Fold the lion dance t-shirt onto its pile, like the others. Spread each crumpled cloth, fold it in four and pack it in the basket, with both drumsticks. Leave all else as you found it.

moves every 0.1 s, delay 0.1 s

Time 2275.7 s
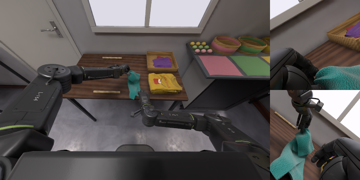C554 R506634326488587548498451587044t513511605i518568606m504567605r489568602l477570592e588607274 L487632389530591527487532406007t514471604i518450607m503453605r489459603l477458592e424566307 E500554

R484529496509502498500e476528472
R487528497509501499500e479524472
R490526498508501499500e481521473
R492524497507501499500e484518474
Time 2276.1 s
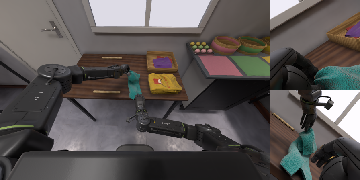C554 R502643326491582557499443582044t513511605i518568606m504567605r489568602l477570592e581616265 L487632389530591527487532406007t514471604i518450607m503453605r489459603l477458592e424566307 E500554

R495517498505500500500e488513480
R497510498503500500500e493507488
R499504499502500500500
hold
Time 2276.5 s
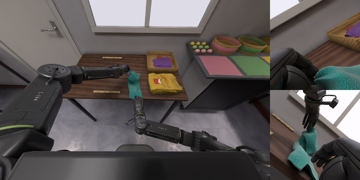C554 R500648326492579561499439579044t513511605i518568606m504567605r489568602l477570592e577621258 L487632389530591527487532406007t514471604i518450607m503453605r489459603l477458592e424566307 E500554

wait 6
R501499500
hold
hold
hold
hold
R499501500
R499502502500499499500
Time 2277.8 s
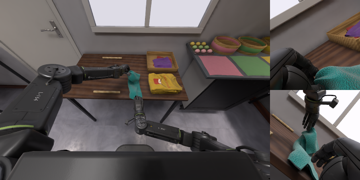C554 R500648326492579561500438579044t513511605i518568606m504567605r489568602l477570592e576621258 L487633389530591527487532406007t514471604i518450607m503453605r489459603l477458592e424566307 E500554

R498503504501499499500e496502498
R498504505e496503497
R498504505501498499500e495503495
R498504505501498498500e495503497
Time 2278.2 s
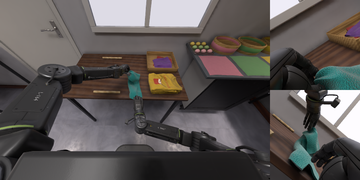C554 R500649327492578562498438578044t513511605i518568606m504567605r489568602l477570592e576621257 L487633389530591527487532406007t514471604i518450607m503453605r489459603l477458592e424566307 E500554

R498504505
R498504506
R498503506501499499500
R498503506
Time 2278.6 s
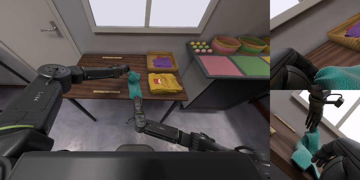C554 R499651329493578562496438578044t513511605i518568606m504567605r489568602l477570592e574622257 L487632389530591527487532406007t514471604i518450607m503453605r489459603l477458592e424566307 E500554

R498503506501498499500
R498503506
R498502507501498499500
R498502507501499499500
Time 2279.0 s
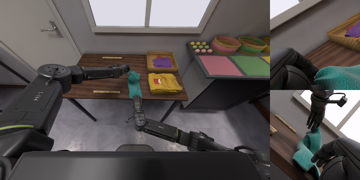C554 R499652331493578563494437577044t513511605i518568606m504567605r489568602l477570592e573622258 L487632389530591527487532406007t514471604i518450607m503453605r489459603l477458592e424566307 E500554

R498502507501499499500
R497501506
R497501506
R498501506
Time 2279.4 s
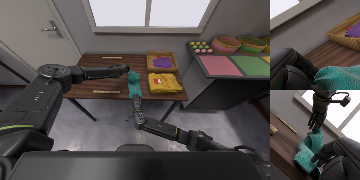C554 R498652333493577563493436577044t513511605i518568606m504567605r489568602l477570592e573622259 L487632389530591527487532406007t514471604i518450607m503453605r489459603l477458592e424566307 E500554

R498500507501500499500
R498500507
R498500507
R498500507500499500500
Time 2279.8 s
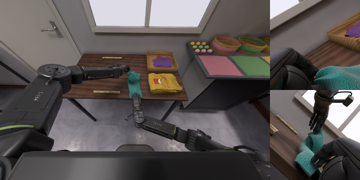C554 R497653336493577564492436576044t513511605i518568606m504567605r489568602l477570592e571622260 L487632389530591527487532406007t514471604i518450607m503453605r489459603l477458592e424566307 E500554

R498500507500499500500
R498499507
R498499507
R498498507
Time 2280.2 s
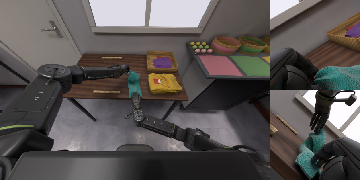C554 R496653338493577564492436576044t513511605i518568606m504567605r489568602l477570592e570622261 L487632389530591527487532406007t514471604i518450607m503453605r489459603l477458592e424566307 E500554

R498498507
R499498507
R499499505
hold
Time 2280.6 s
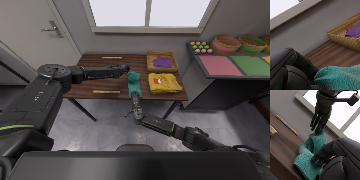C554 R496653340493577564492436576044t513511605i518568606m504567605r489568602l477570592e569621263 L487632389530591527487532406007t514471604i518450607m503453605r489459603l477458592e424566307 E500554

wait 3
R500499499
Rt500505500i500495500m500496500r500495500l500496500
R500497497m500495500
R500496496t500505500i500495500r500495500l500496500
